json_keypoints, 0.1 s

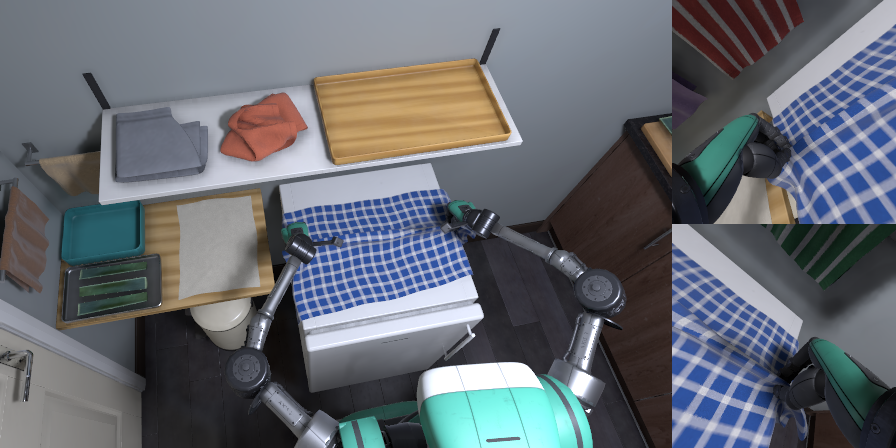R 656 -241 69, 1 1 -100, 100 0 1, 0, tips 14 33 125, 21 47 124, 4 50 124, -13 47 122, -27 48 109. L 665 231 75, 0 0 -100, -100 1 0, 0, tips 18 -51 120, 21 -60 127, 4 -48 122, -12 -48 122, -28 -50 109. Base. Camera 57 301 1360, 45 -13 -88, -20 -98 4
{"right": {"points": [655.6, -242.1, 189.1, 646.2, -241.4, 69.1, 666.5, -241.4, 69.2], "thumb": [14.2, 33.0, 124.6], "index": [20.9, 46.6, 124.4], "middle": [3.9, 50.0, 124.4], "ring": [-12.5, 46.6, 122.0], "little": [-27.2, 48.5, 109.2]}, "left": {"points": [664.7, 230.8, 194.7, 655.2, 230.8, 74.7, 675.2, 230.6, 74.7], "thumb": [18.0, -51.4, 119.6], "index": [21.4, -60.3, 126.8], "middle": [3.5, -48.1, 122.5], "ring": [-12.3, -48.5, 121.8], "little": [-27.7, -50.5, 109.1]}, "base": [0.0, 0.0, 0.000]}

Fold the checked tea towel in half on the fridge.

{"right": {"points": [655.8, -242.5, 192.4, 646.4, -241.9, 72.4, 666.4, -241.8, 72.5], "thumb": [16.1, 46.5, 120.8], "index": [20.1, 41.5, 122.1], "middle": [4.1, 49.0, 123.7], "ring": [-12.5, 47.3, 121.9], "little": [-27.5, 49.2, 109.2]}, "left": {"points": [664.6, 230.8, 194.0, 655.1, 230.8, 73.9, 675.1, 230.7, 74.0], "thumb": [21.0, -77.3, 102.3], "index": [19.2, -31.1, 113.7], "middle": [4.5, -42.5, 119.4], "ring": [-12.3, -48.3, 121.7], "little": [-27.6, -50.4, 109.1]}, "base": [0.0, 0.1, 0.000]}
